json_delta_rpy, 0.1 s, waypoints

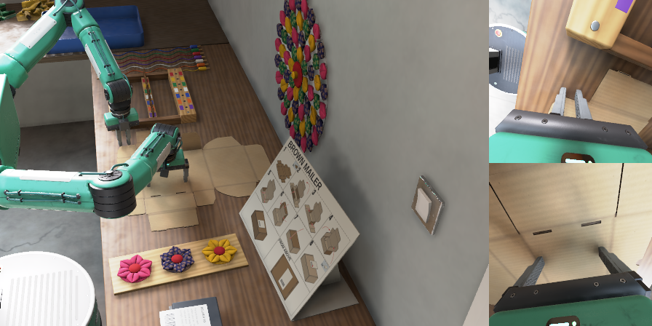R 588 -46 817, 0 21 -98, -100 -1 0, 110. L 466 209 812, 0 1 -100, 98 18 0, 19. Base. Camera 476 -1477 1963, 20 77 -60, 97 -23 3

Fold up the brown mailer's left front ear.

{"right": {"position": {"x": 0.5, "y": 2.1, "z": -16.3}, "rotation": {"roll": 0.9, "pitch": -0.1, "yaw": 0.6}}, "left": {"position": {"x": 8.1, "y": -3.1, "z": 0.0}, "rotation": {"roll": -1.5, "pitch": 5.4, "yaw": 3.0}}, "base": {"forward": -0.1, "left": -0.1, "turn_left": 0.0}}
